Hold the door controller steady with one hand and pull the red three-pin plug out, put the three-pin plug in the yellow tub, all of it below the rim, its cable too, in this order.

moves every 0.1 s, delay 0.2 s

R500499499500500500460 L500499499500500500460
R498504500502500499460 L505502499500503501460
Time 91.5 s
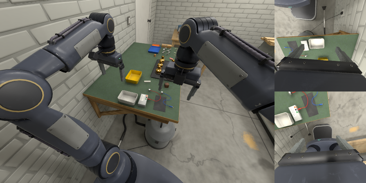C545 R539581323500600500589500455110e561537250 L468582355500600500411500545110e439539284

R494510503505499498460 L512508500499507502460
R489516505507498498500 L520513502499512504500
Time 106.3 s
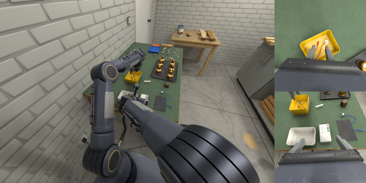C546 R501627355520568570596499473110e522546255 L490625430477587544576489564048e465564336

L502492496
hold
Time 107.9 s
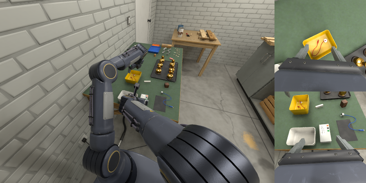C546 R501627355520568570596499473110e522546255 L491620428477587543576489563080e465562335

hold
hold
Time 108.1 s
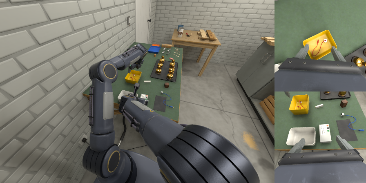C546 R501627355520568570596499473110e522546255 L491620428477587543576489563080e465562335

done
